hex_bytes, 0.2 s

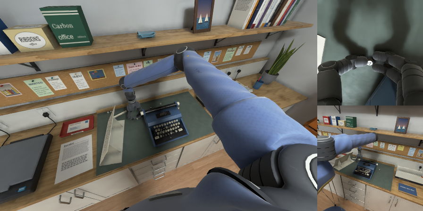R -197 794 628, 8 99 -13, 82 1 57, 9, tips 0 -17 158, 15 15 160, -15 16 159. Base. Head -20 45. Camera 820, 0 71 70, 100 0 0

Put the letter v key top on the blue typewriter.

800800800800800800F458008057EE8007E57EE8007FC7EE800800800800800
